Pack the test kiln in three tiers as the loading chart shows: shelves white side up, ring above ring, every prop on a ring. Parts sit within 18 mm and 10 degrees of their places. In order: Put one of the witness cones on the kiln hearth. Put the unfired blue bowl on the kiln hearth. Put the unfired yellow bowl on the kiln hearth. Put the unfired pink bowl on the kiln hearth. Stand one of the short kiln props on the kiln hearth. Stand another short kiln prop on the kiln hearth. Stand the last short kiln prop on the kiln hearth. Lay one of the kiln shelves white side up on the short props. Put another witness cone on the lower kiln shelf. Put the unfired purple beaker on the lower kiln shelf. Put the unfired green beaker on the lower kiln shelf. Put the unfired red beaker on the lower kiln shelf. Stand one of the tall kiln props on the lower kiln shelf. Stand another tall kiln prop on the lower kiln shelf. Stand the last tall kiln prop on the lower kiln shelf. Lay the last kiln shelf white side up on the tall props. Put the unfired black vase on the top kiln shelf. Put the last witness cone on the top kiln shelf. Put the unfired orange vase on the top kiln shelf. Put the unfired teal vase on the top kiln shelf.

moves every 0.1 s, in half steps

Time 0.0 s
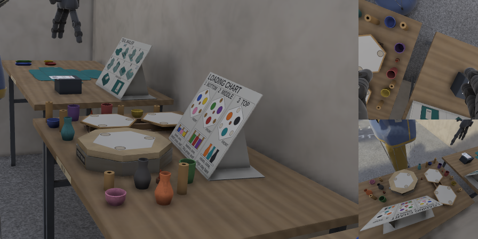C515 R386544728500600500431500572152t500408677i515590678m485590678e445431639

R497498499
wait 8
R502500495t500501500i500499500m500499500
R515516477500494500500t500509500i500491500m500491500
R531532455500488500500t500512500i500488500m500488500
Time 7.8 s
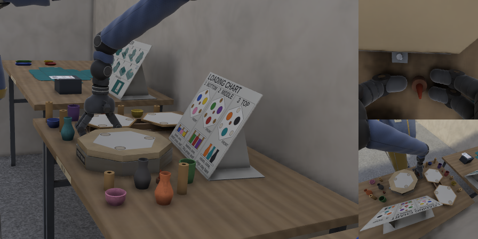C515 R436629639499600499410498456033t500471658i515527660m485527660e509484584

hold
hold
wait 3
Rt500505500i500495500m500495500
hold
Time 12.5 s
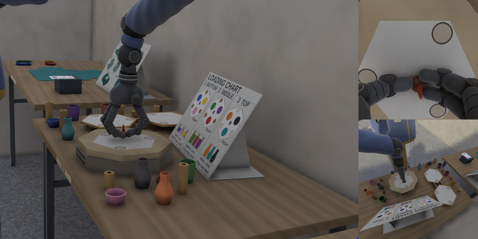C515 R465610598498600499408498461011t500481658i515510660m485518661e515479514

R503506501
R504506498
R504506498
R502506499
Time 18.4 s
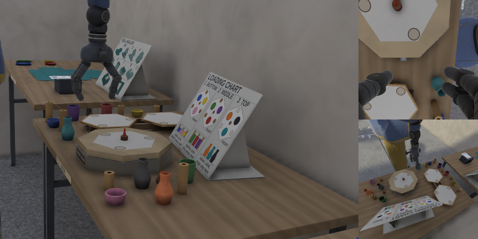C515 R435581626500600500408500461088t500444677i515554678m485554678e511451564

R496450500e502458495
R498452501e502460495
R498462501e503466496
R498478501e503480496
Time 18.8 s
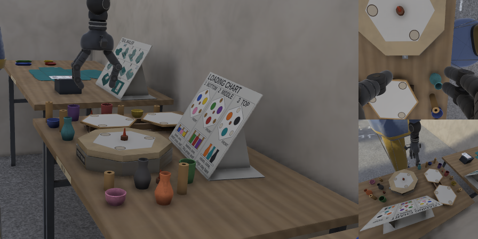C515 R436572626500600500408500461088t500444677i515554678m485554678e511442564

R496492500
hold
hold
hold
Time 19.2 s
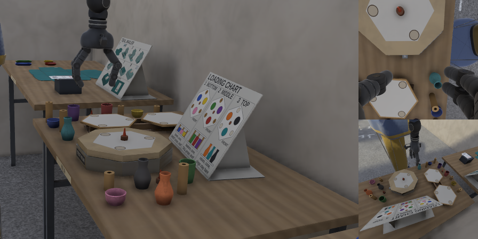C515 R435571626500600500408500461088t500444677i515554678m485554678e511441564

hold
B500503498
B499512492
B497524484
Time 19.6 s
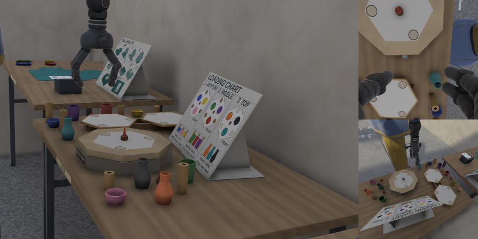C515 R435571626499600500407500462088t500444677i515554678m485554678e510441564

B496537475
R492496502499500498500 B496548468
R495496503 B495557462
B495563458
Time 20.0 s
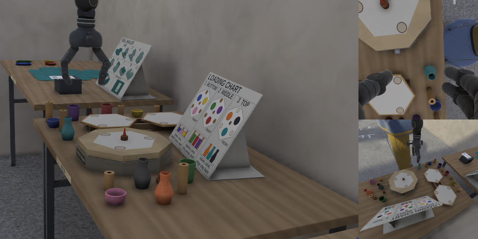C515 R424571630500600500404500471088t500444677i515554678m485554678e495440562

B495566456
R499498498 B495565457
B494562459
B495557463
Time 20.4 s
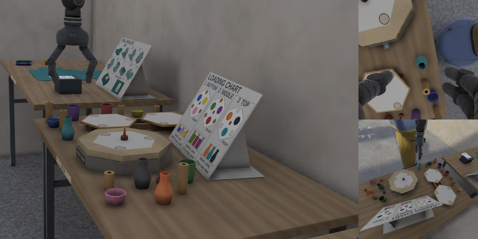C515 R412571636500600500401500483088t500444677i515554678m485554678e473441558

B496548468
B496538474
B497526483
B499513492
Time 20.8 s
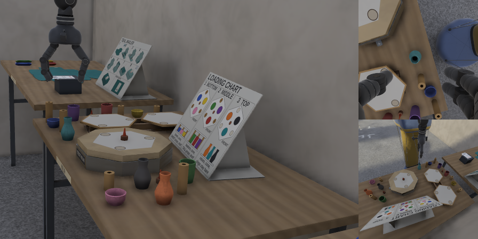C515 R405571640500600500401500490088t500444677i515554678m485554678e460441557

hold
hold
hold
hold
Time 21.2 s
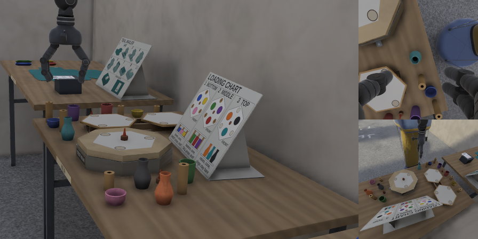C515 R406571639500600500400500490088t500444677i515554678m485554678e459441558

hold
hold
hold
hold
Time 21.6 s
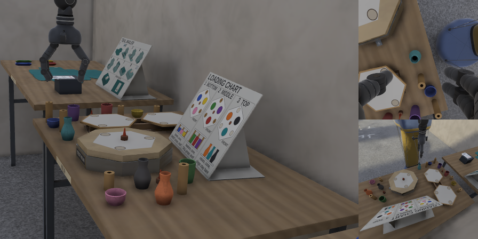C515 R406571640500600500401500490088t500444677i515554678m485554678e459440558

R482518527
R467538555
R456554573
R455558579e507548608
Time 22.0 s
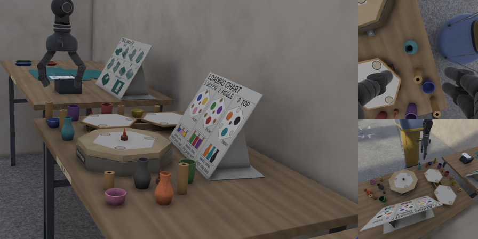C515 R400578649500600500401500490088t500444677i515554678m485554678e461447574

R454562577e502552606
R455562574e496558603
R455564572e492564596
R457568571e487566594
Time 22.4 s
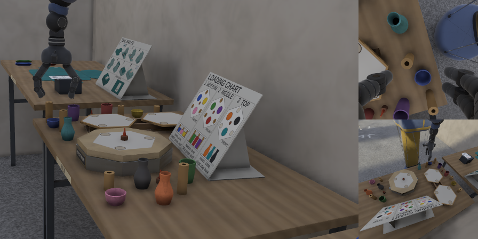C515 R391592665500600499400500490088t500444677i515554678m485554678e460458598

R462570562
R468572552
R479568533
R488558515
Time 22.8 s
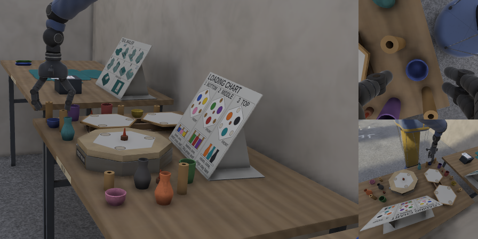C515 R385609676500600499400500490088t500444677i515554678m485554678e457472613

R495534503
R498512501
hold
hold
hold
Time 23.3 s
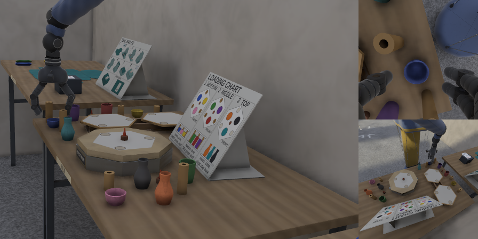C515 R385612676500600500401500490088t500444677i515554678m485554678e457476613

hold
R503516501t500508500i500492500m500492500e499508498
R505534502t500512500i500488500m500488500
R504542503t500512500i500488500m500488500
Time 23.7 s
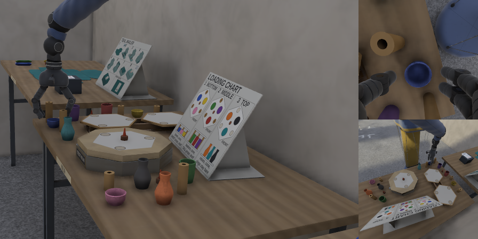C515 R386616676500600500401500490071t500452677i515546678m485546678e457478614

R501540502t500512500i500488500m500488500
R500526500t500512500i500488500m500488500
R497516499t500512500i500488500m500488500
R498506501t500503499i500498499m500498499
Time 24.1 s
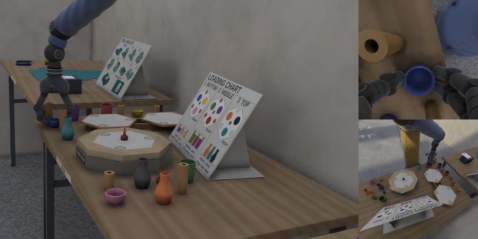C515 R386622676500600500401500490045t500466677i515533678m485533678e456483614

R498502501t500506498i500495499m500495499
Rt500510497i500493498m500493498
Rt500512497i500491498m500491498
Rm500491498
Ri500491498
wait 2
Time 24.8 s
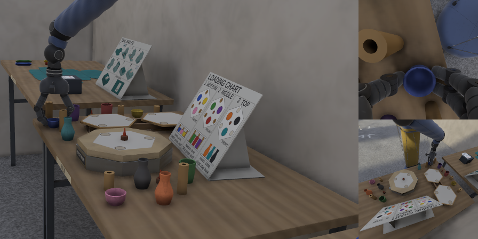C515 R386622676500600500401500490042t500467676i515532677m485532678e456484613

R498470501
R498440501
R504414498e507428487
R511404490
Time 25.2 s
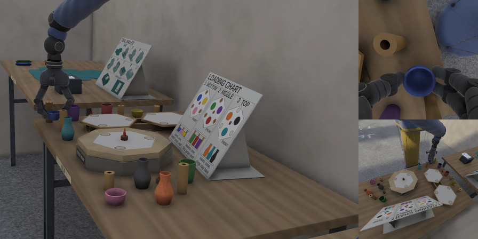C515 R386614676500600500401500490042t500467676i515532677m485532678e457476612

R530400480
R547408469
R565430456498502501500
R576446446e518448388
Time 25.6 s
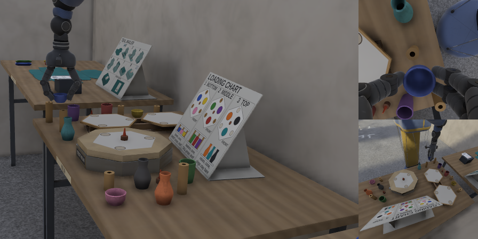C515 R396594670500600500400500490042t500467676i515532677m485532678e460460598

R584464440e512462386
R586474439499502498500e510472383
R584484435e506484383
R584486435500502500500e499486386
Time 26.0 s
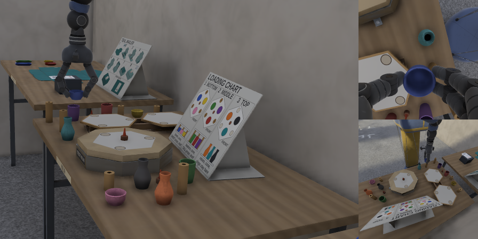C515 R414588657500600500400500491042t500467676i515532677m485532678e462453574

R585490433
R583490434499502498500
R584492431499502498500
R584496431e485496403
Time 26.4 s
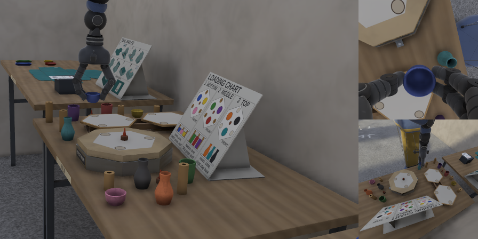C515 R433586642500600500400500493042t500467676i515532677m485532678e461452550

R581498430499502498500e482496411
R580500433499502498500e481502413
R581506430e480508416
R580512428e480518420
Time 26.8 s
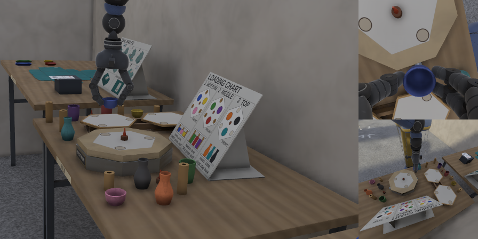C515 R451587627500600500400500494042t500467676i515532677m485532678e457451532

R575522431e482546424
R567534437e484554432
R548548453499502498500
R530554471
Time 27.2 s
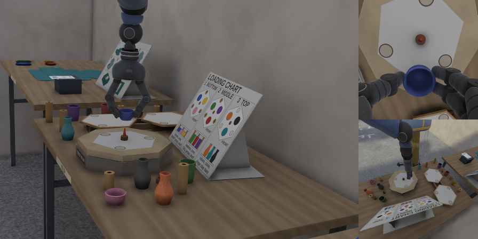C515 R465595614499600500400499494042t500467676i515532677m485532678e454460519

R511550490
R501542497
R498522501
hold
